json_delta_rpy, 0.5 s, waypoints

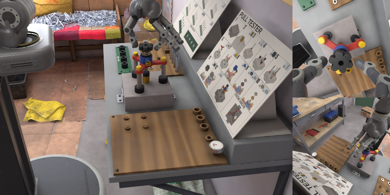R 506 -53 231, 2 -1 -100, 83 -56 2, 63, tips 0 -44 176, 30 124 157, 0 42 178, -30 125 157. Camera 220 -1124 716, 22 81 -55, 97 -26 0

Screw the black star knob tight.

{"arm": {"position": {"x": 0.3, "y": -0.1, "z": 0.0}, "rotation": {"roll": -0.1, "pitch": 0.1, "yaw": 56.4}, "thumb": {"thumb_x": 0.0, "thumb_y": 0.2, "thumb_z": 0.1}, "index": {"index_x": 0.0, "index_y": 0.2, "index_z": -0.5}, "middle": {"middle_x": 0.0, "middle_y": 0.3, "middle_z": 0.0}, "ring": {"ring_x": 0.0, "ring_y": 0.9, "ring_z": -0.2}}}
